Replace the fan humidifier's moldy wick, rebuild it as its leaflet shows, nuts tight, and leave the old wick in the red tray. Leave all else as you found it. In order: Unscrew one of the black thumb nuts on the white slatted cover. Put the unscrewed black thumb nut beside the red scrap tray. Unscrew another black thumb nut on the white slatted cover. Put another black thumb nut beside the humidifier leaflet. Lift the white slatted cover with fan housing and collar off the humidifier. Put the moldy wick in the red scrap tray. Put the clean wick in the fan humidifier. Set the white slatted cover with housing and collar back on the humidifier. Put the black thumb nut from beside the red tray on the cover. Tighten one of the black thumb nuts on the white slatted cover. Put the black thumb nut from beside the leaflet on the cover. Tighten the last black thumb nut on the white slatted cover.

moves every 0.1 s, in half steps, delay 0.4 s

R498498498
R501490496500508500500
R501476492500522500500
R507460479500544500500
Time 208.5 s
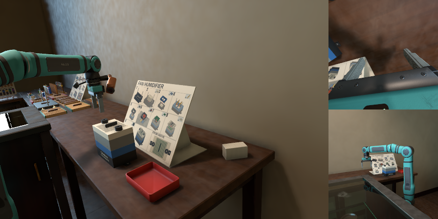C515 R408563523500600500445500584110

R514446462500566500500
R523442441500584500500
R530444424500596500500
R534450410500600500500
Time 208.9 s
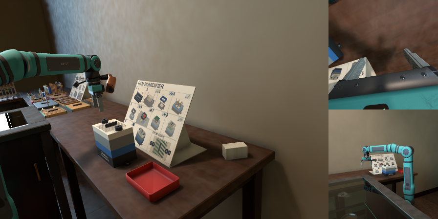C515 R408561523500600500451500587110

R538456401500602500460
R541462393500602500460
R543468389498602500460
R546474388498602500460
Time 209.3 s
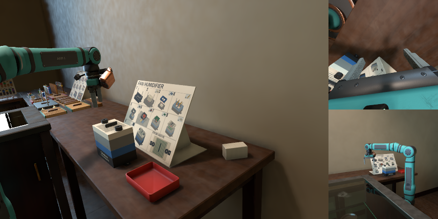C515 R412552513500600500498500600110

R545480390498602500500
R543486391498604500500
R540490395498604500500
R540498401498604500500
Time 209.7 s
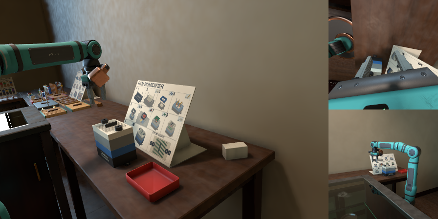C515 R419546496500600501555500584053

R536504410498602500500
R529512428498596500500
R520520448498586500500
R511528469498562498500
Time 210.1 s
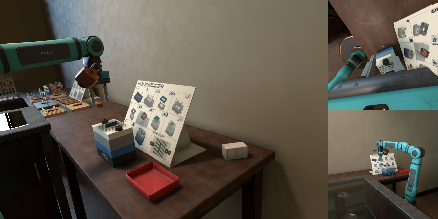C515 R426544478499600501593500537042

R504534484498536498500
R499530494
R499518496500504500500
R498506498
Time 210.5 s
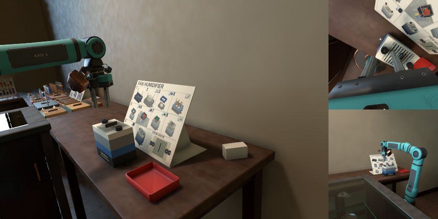C515 R431546467499600500599501483042

hold
hold
hold
hold
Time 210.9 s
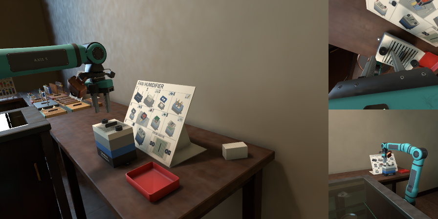C515 R432551466500600500596500473042

hold
R496496497
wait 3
R498502500
R498520500
R498540500
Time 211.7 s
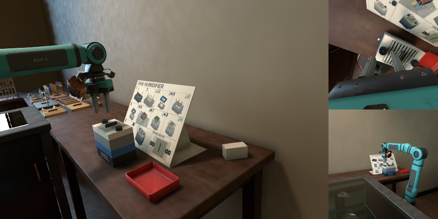C515 R432551466500600500596500473042

R498554500
R498554498
R498536498
R498518498
hold
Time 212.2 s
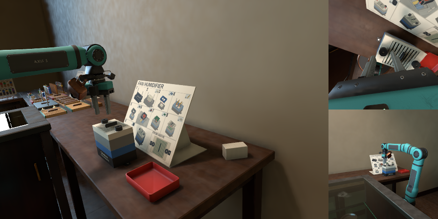C515 R432554466500600500596500473042

hold
R498498498500500500460
R498498498500500500460
R498498498500500500460
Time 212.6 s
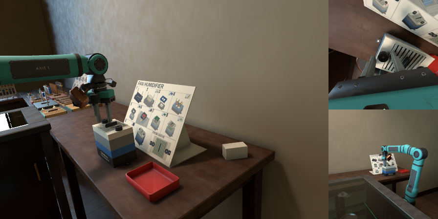C515 R432561466500600500596500473042

hold
hold
hold
R498498500500454500500
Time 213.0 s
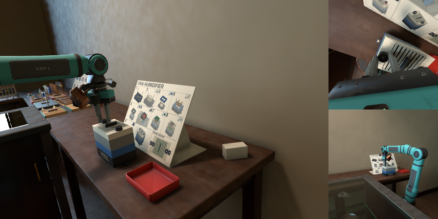C515 R432561466500600500596500473027

R498498500500410500500
R498498500500372500500
R498498500500362500500
R496498499500360500500
R496498499500360500500
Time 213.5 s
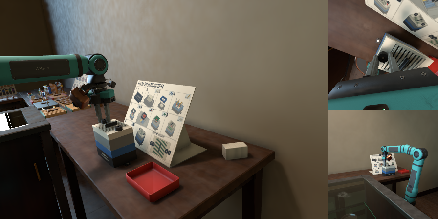C515 R432561466500600500599500484027

R496498499500360500500
R496498499500360500500
R496498499500360500500
R496498497500360500500
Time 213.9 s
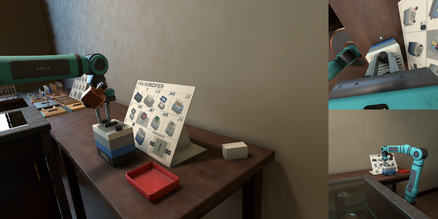C515 R432561466500600500580500559027

R496498497500360500500
R496498497500360500500
R496498497500360500500
R496498497500360500500
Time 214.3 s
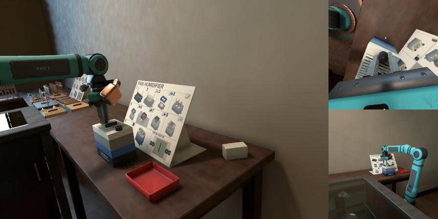C515 R432561466500600500512500599027

R496498497500360500500
R496498497500360500500
R496498497500360500500
R496498497500360500500
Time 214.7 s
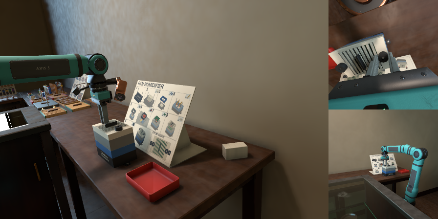C515 R432561466500600500435500576027

R496498497500360500500
R496498497500360500500
R496498497500360500500
R498498498500360500500
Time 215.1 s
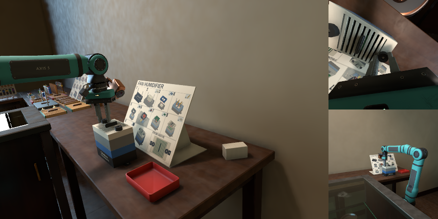C515 R432561466500600500400500505027

R498498498500360500500
R498498498500360500500
R498498498500360500500
R498498498500368500500
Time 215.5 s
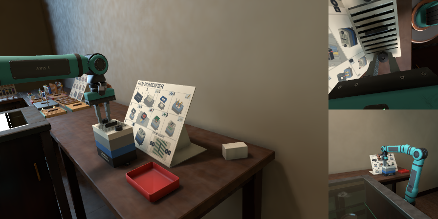C515 R432561466500600500421500438027

R498498498500406500500
R498498498500450500500
hold
hold
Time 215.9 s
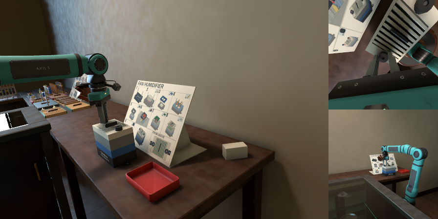C515 R432561466500600500502500400027

hold
hold
R498498498500544500510
R498498498500590500508
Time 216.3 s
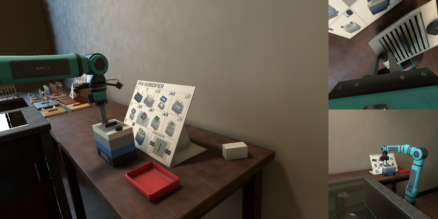C515 R432561466500600500533500405026

R498498498500626500500
R498498500500636500500
R498498500500640500500
R498498500500640498500
R500498500500640498500
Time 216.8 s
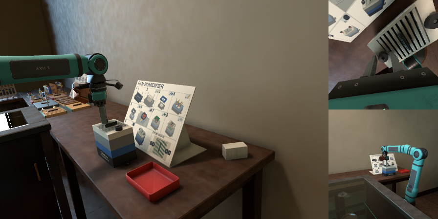C515 R431561466500600500513500401034

R498498498500640498500
R498498498500640500500
R498498498500640500500
R500498500500638500500
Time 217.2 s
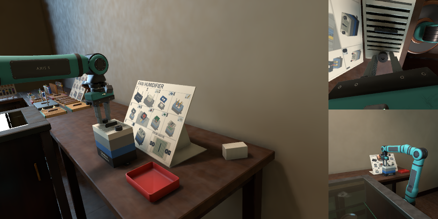C515 R431561466500600500437499422034

R500498500500638498500
R498498500500640498500
R498498498500640498500
R498498498500640500500
